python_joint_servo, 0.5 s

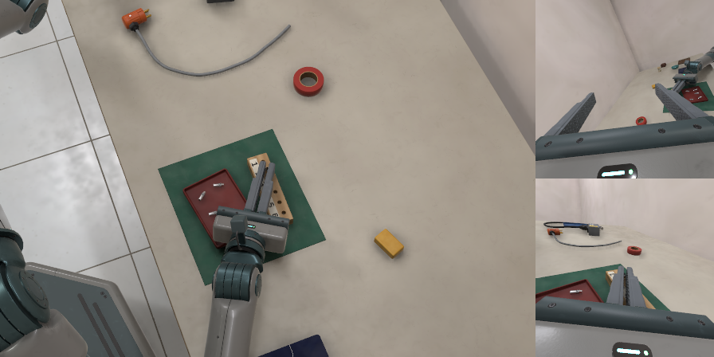R joints 17 44 -41 122 -145 22 10, 587 -85 43, 66 73 -20, 74 -67 0, 6. L joints 41 31 13 93 -75 90 -58, 656 295 320, 33 -94 -7, -91 -30 -29, 128. Torso joints 646. Camera 168 -772 1514, 25 40 -88, 86 -51 1
right.servo_j([0.296, 0.766, -0.721, 2.128, -2.534, 0.382, 0.172])
right.gripper.move(0.006)
left.servo_j([0.715, 0.540, 0.218, 1.617, -1.316, 1.564, -1.016])
left.gripper.move(0.128)
torso.move(0.646)

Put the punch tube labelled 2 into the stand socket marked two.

right.servo_j([0.273, 0.750, -0.696, 2.118, -2.495, 0.384, 0.113])
right.gripper.move(0.000)
left.servo_j([0.716, 0.540, 0.218, 1.617, -1.317, 1.564, -1.015])
